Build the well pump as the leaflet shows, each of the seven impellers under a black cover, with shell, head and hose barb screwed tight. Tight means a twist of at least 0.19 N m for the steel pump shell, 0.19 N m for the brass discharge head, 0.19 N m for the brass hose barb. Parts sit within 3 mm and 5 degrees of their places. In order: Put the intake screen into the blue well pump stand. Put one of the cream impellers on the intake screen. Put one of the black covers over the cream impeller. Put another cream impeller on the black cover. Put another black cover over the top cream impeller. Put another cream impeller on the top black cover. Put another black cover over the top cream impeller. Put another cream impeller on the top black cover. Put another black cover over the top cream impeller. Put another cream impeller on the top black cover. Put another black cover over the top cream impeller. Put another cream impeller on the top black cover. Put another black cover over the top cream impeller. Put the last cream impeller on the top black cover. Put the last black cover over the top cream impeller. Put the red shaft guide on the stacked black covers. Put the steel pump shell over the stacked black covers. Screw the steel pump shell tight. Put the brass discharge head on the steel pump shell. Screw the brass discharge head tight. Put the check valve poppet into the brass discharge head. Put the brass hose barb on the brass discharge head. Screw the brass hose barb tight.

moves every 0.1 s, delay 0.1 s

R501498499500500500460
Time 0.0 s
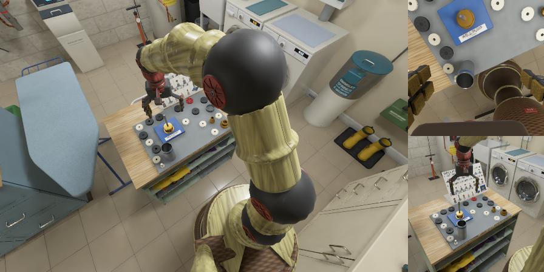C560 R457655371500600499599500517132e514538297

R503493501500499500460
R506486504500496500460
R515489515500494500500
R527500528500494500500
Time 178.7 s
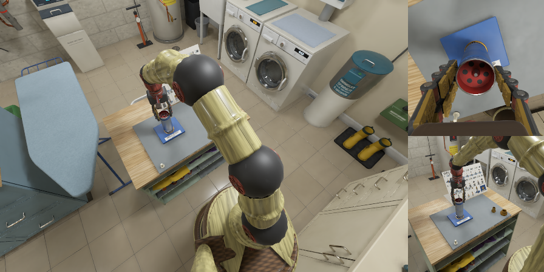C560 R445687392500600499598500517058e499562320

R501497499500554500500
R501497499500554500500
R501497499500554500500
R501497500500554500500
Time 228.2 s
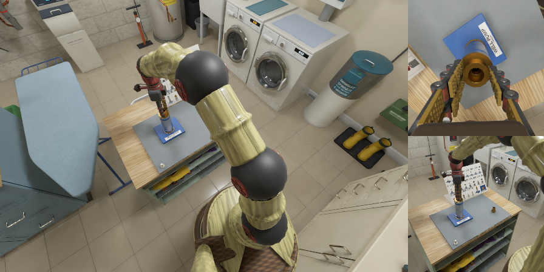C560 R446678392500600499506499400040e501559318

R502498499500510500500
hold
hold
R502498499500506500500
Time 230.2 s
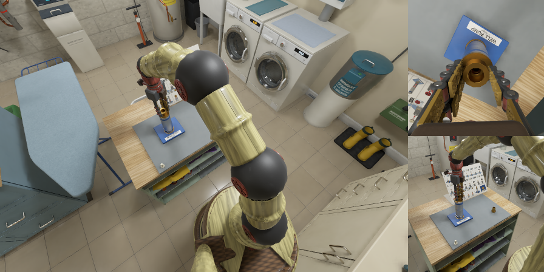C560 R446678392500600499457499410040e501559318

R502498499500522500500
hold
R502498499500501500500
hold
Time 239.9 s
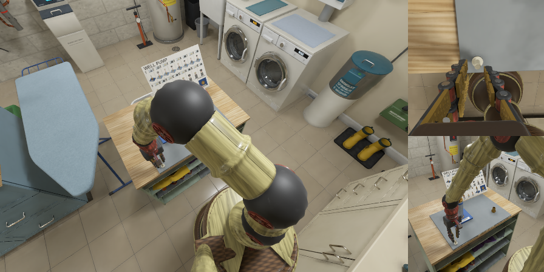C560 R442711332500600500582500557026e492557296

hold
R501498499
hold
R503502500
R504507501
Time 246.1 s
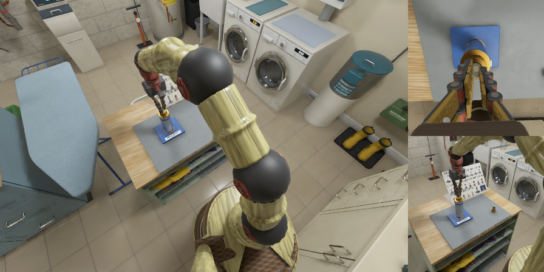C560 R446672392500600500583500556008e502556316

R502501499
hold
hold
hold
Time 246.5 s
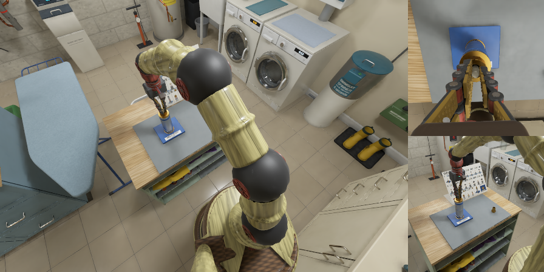C560 R446674392500600500583500556011e502557316

hold
hold
hold
R501491499
R504483499500499500524
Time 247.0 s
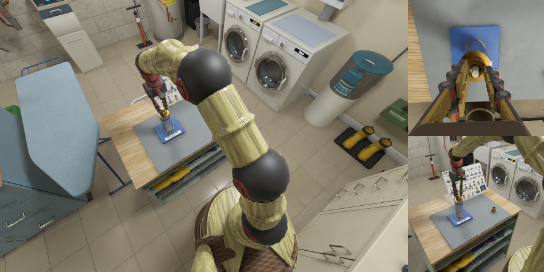C560 R446674392500600500583500556026e502557316

R517476503500498500500
R534477506500496500500
R546491509500495500500
R551509511500494500500
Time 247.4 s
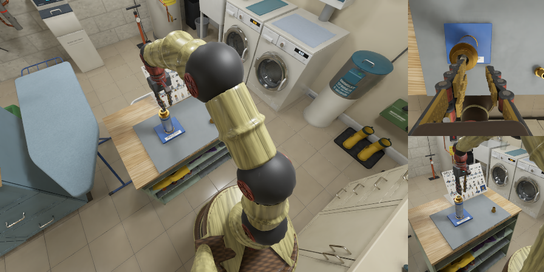C560 R455666394500600500580500560035e507553314

R551522511500494500500
R549525511500494500500
R548527510501495499500
R548529509501495499500
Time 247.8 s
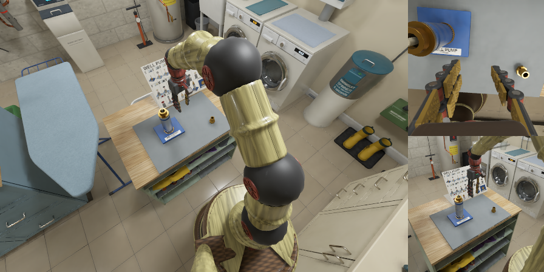C560 R475675399499600500575501566049e514552316

R548530509501494499500
R547531509500494499500
R546532510500495500500
R545533509500495500500
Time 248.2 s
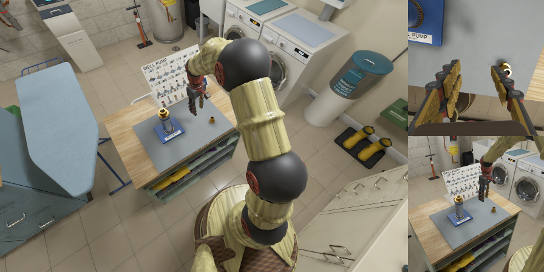C560 R492687402500600500570500571049e521555322

R544535509501494499500
R541534508501494499500
R533531506501495499500
R523525505501495500500
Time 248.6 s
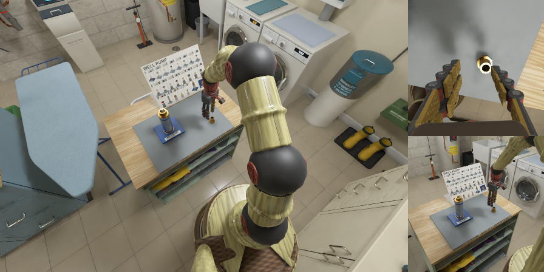C560 R509702406500600499564501577049e527562330

R512515502
R504507500
R501501499
hold
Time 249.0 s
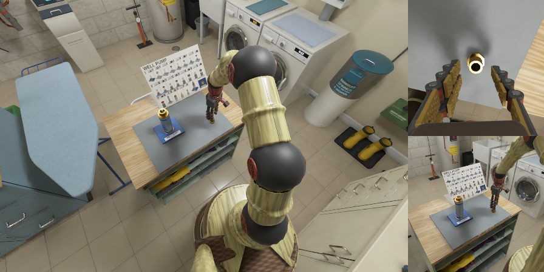C560 R515710407499600500561500580049e529566333

hold
R500502500
R499507501
R499515501
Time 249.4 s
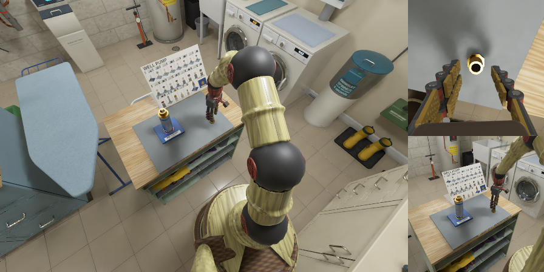C560 R515711408500600500561500580049e529567334

R500521501
R501523499
R501519499
R501513499
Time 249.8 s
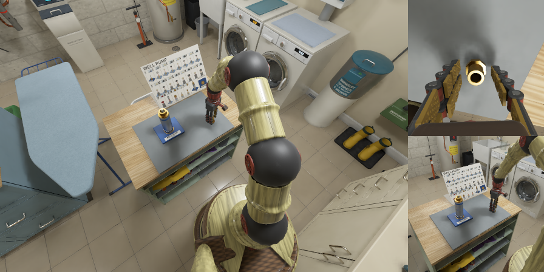C560 R515720408500600500561500580049e528572337

R501507499
hold
hold
R501499499500500500476
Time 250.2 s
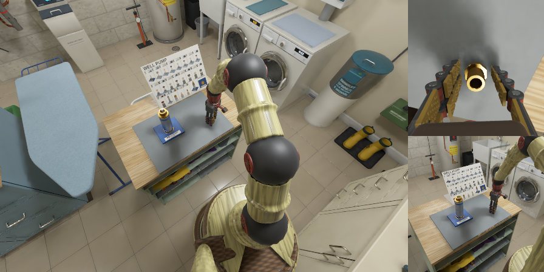C560 R515723408500600500561500580049e528575339

R501499499
hold
hold
hold
hold
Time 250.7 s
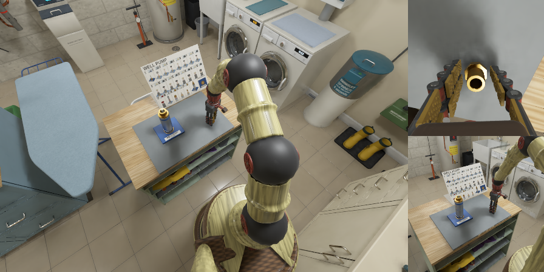C560 R514723408500600500561500580043e528575339

hold
hold
hold
hold
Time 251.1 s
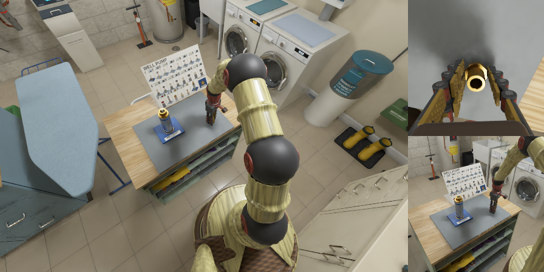C560 R514723408500600500561500580036e528575339

hold
hold
R501493499
R500487498
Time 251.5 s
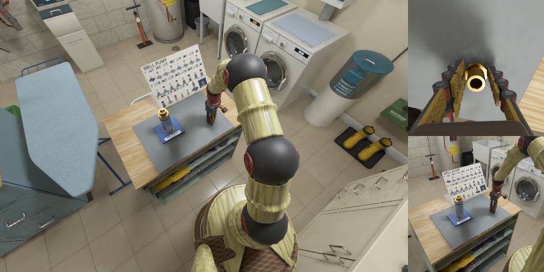C560 R514723408500600500561500580036e528575339

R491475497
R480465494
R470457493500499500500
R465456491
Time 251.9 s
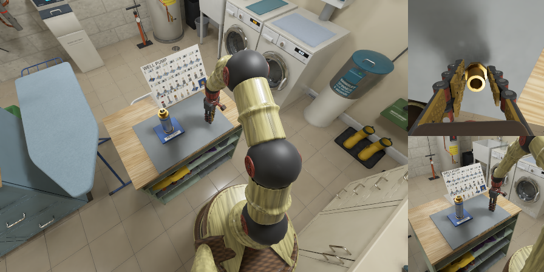C560 R510715406500600500561500579036e526569335

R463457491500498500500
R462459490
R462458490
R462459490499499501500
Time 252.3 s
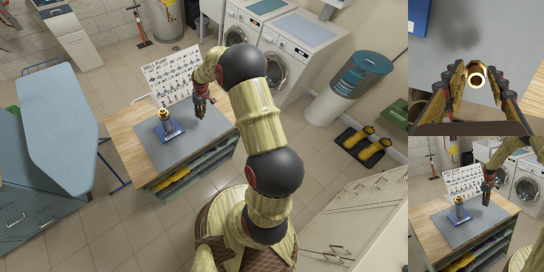C560 R495698404500600501559499581037e521560326

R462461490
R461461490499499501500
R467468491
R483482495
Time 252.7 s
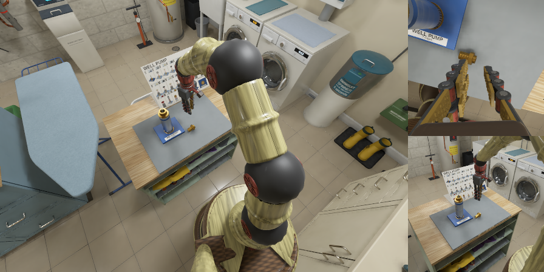C560 R479682400500600501558500581025e516554319

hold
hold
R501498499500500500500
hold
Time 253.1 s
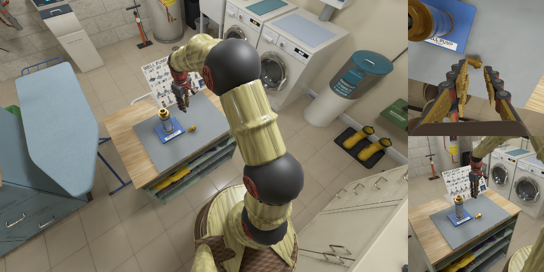C560 R475678399500600500558500582025e515553318

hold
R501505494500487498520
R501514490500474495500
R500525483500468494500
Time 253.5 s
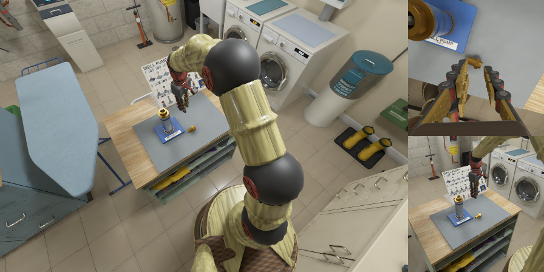C560 R474678399500600500557500582025e514553318

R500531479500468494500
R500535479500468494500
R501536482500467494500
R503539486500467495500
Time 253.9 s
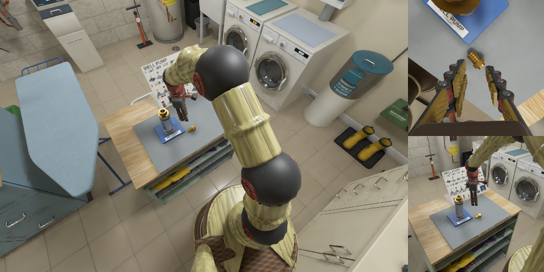C560 R474691391509600502509497600035e509557318

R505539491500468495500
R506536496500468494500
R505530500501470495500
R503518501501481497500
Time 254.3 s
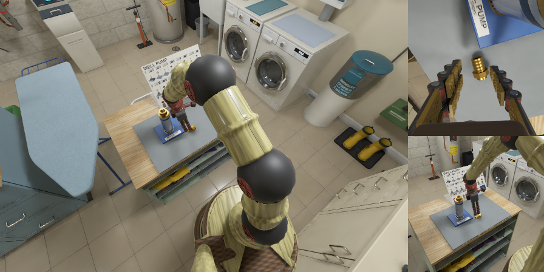C560 R475706387515599506467499595045e504563321

R503507500
R502500500
hold
hold
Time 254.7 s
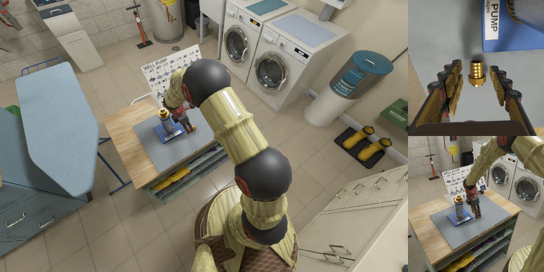C560 R476713388517598510447500585045e503566322

hold
hold
R502506500
R504514501501499499500
R505521502
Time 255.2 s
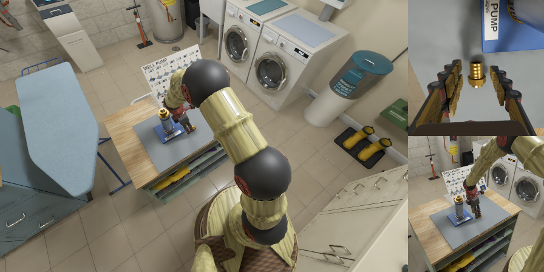C560 R476714388517598511447500585045e502567322

R505520503501499499500
R504515502
R503508500
hold
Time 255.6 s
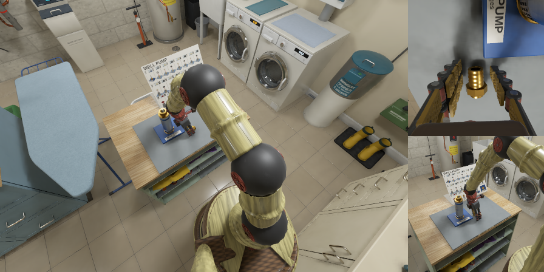C560 R478723389518598511446500584045e501572326

R502499499
hold
hold
hold
hold
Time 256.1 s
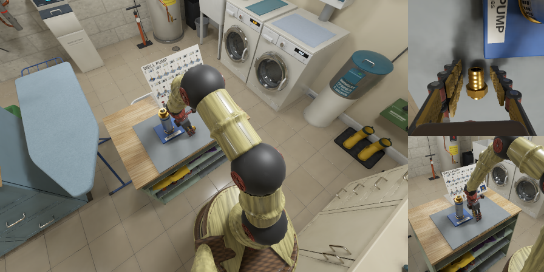C560 R478724389518598512446500584045e501573326

R501498499500500500469
hold
hold
hold
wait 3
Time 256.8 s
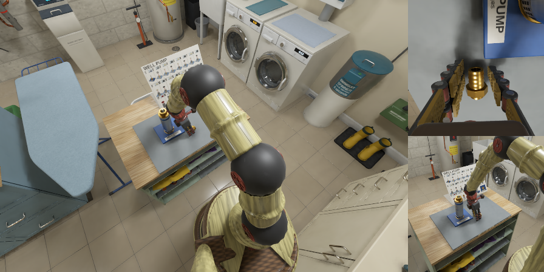C560 R478724389518598512446500584038e501573326

hold
hold
hold
hold
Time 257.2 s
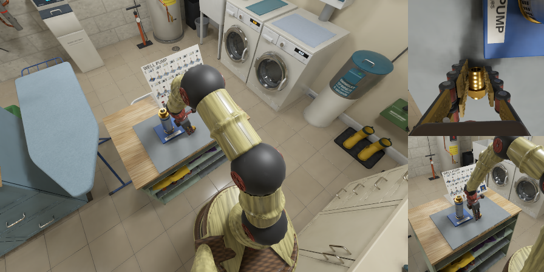C560 R478724389518598512446500584024e501573326

hold
hold
hold
R501488499
R501478499500501501500
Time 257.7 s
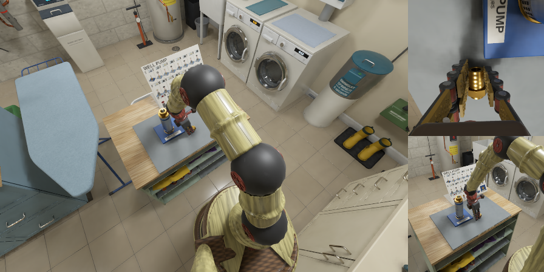C560 R478724389518598512446500584023e501573326

R501470500498502507500
R503469498495503514500
R504466500494504518500
R504466501494504519500
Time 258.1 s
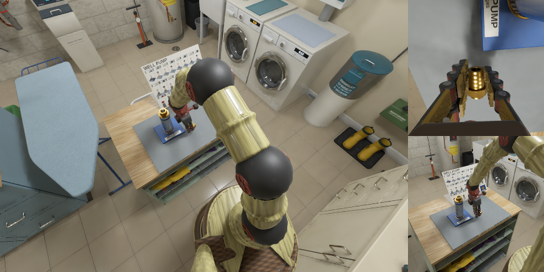C560 R479714389509599509448497585023e507565323

R502466501494504519500
R501466500494504519500
R501465500494504518500
R501465500494504519500
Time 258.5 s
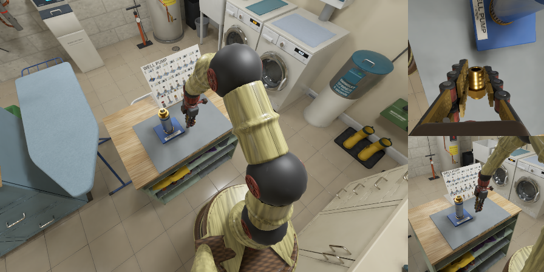C560 R479701389483598501455491589023e518557320

R501465501494504519500
R501466501494504519500
R500465501494504519500
R498465501494504519500
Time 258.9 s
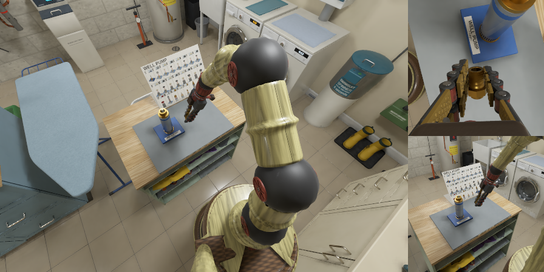C560 R478688389458590495464488592023e528553318

R497465501495504519500
R496465501494505519500
R495466501494505519500
R492467502494504519500
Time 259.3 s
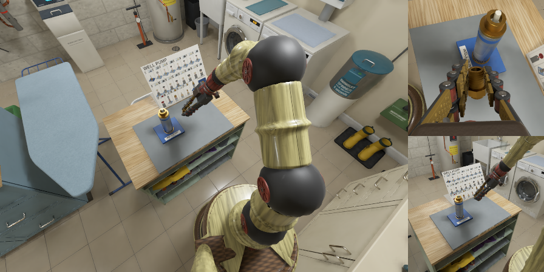C560 R477676390438578493472486595024e534552317

R487469502494504519500
R483472502494504519500
R477478502495504519500
R473484501495504520500
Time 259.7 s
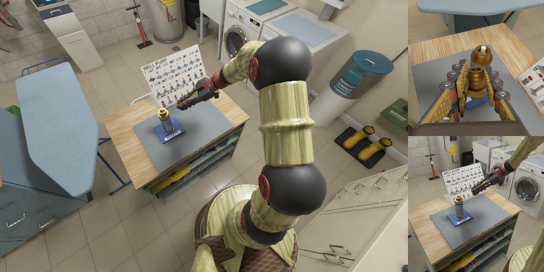C560 R471662391417555492483489598024e537553319

R470491500494504520500
R470496500494505519500
R470501500494505519500
R471503499495505519500
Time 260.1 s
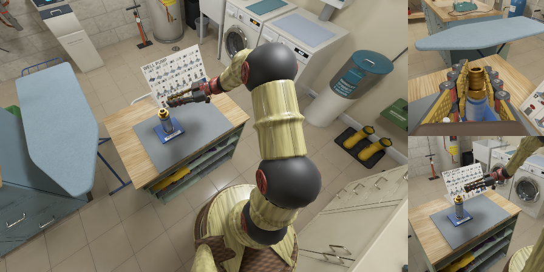C560 R459658392405531494491493599024e535560325

R476503498495504519500
R484502499495504518500
R493503499496503512500
R499503498
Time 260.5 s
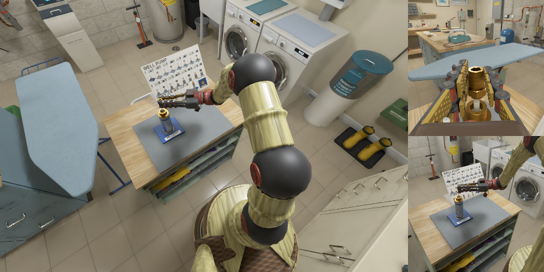C560 R449659393400505499499499600024e530571332

R501500498
hold
hold
hold
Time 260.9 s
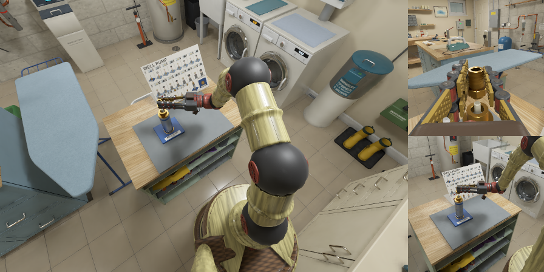C560 R448660392400501500500501600024e529573334

R501505499
R502510499
R502511499
R501507500
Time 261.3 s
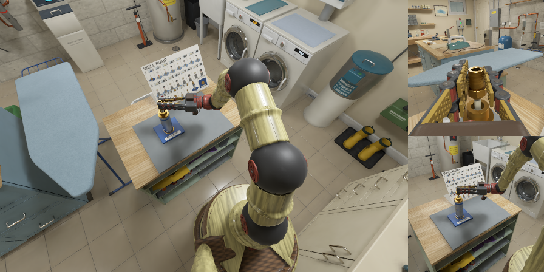C560 R448663392400501500500501600024e529575335

R501506499
R501505498
hold
hold
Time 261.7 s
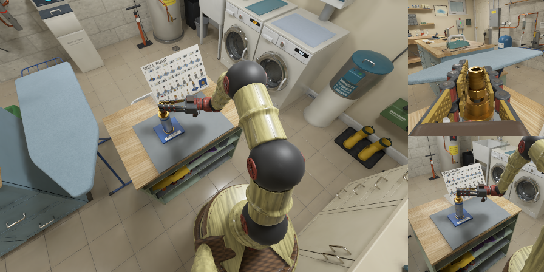C560 R448667392400501500500501600024e529578336

hold
R502500499
R502502499
R501503499
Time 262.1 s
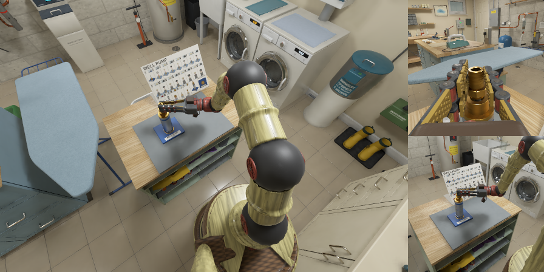C560 R448667392400501500500501600024e528578337

R501503499
hold
hold
R502500499500500500525
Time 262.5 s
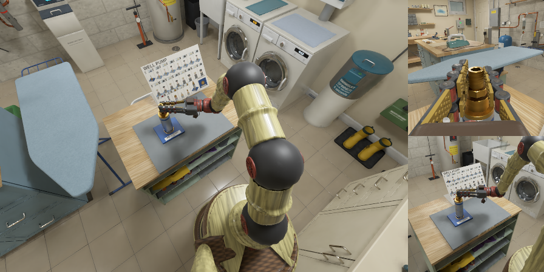C560 R448669392400501500500501600024e528579337

hold
hold
hold
hold
hold
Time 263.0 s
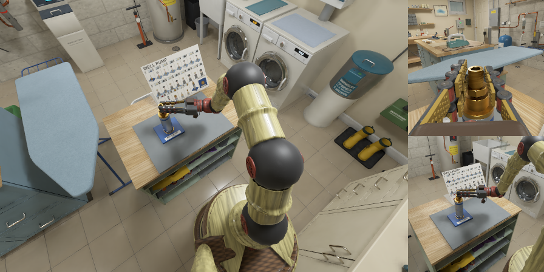C560 R448669393400500500500501600031e528580337

hold
hold
R501498499501500499500
R501497499502498492500
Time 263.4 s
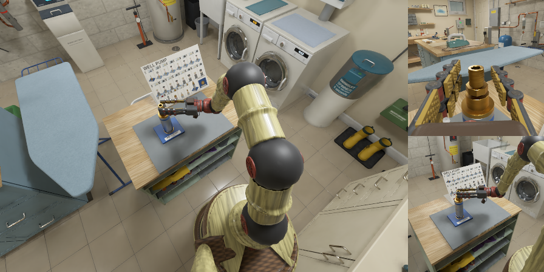C560 R448669392400501500500501600049e528580337

R501496499503497485500
R502494499504497481500
R502495498504496480500
R501494500504496480500
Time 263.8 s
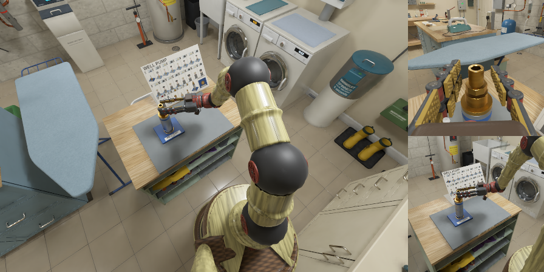C560 R448669392401514498497498600049e529572332

R500495500504496480500
R500495499504496481500
R501495499504496481500
R501494499504497480500
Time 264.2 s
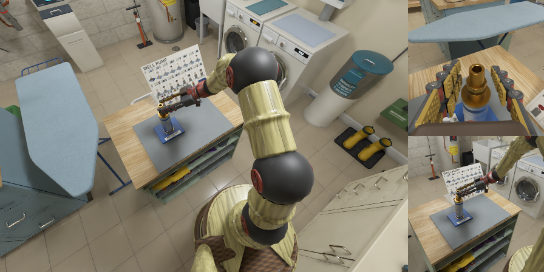C560 R448668392411545493490494599049e527561325

R500494499504497480500
R499493499504496480500
R499495499503496480500
R499496500503497481500
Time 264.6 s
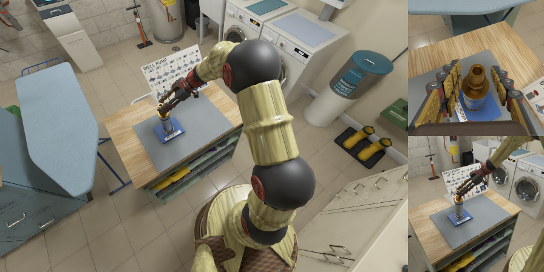C560 R447666392427568492482493598049e524554319

R499497499504497481500
R498497499504496480500
R497498498504496480500
R497500499504496480500
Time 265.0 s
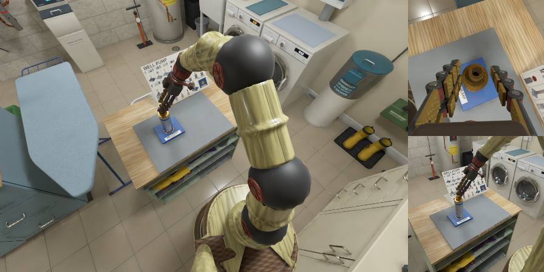C560 R447665392449586492475494597049e518550316

R498501499504497481500
R499501499504497481500
R500502498503496480500
R500502499504496480500
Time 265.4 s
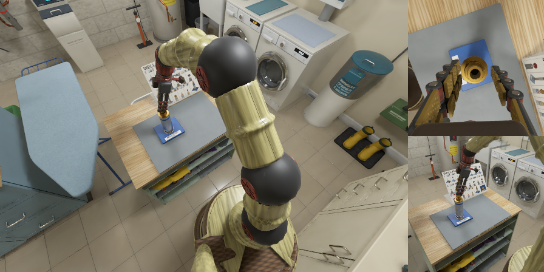C560 R446666393472596495470496595049e511551315

R501502499504497482500
R501500498502498488500
R502499498
hold
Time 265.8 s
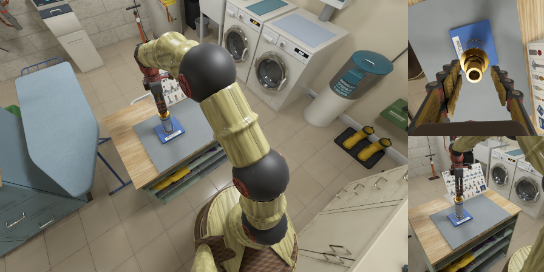C560 R446667393498600499465500594049e503554315

hold
R501506498
R500513497
R500513497
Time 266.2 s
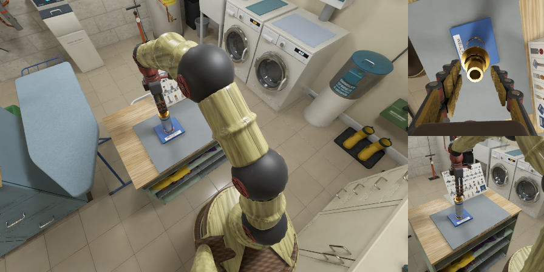C560 R446668393500600499464501593049e502554316

R501506498
hold
hold
hold
